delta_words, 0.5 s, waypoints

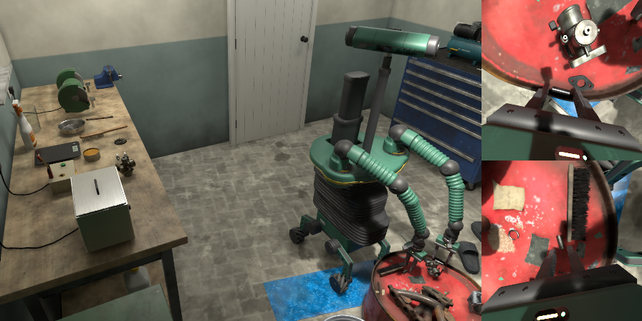R 948 1577 1337, 0 100 0, -53 0 85, 27. L 1151 1577 1393, 0 100 0, -74 0 68, 57. Base. Camera 1621, 0 55 84, 100 0 0

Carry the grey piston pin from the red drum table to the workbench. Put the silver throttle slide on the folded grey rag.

R down 29 tipaway 0 L down 26 tipaway 0 B500500500
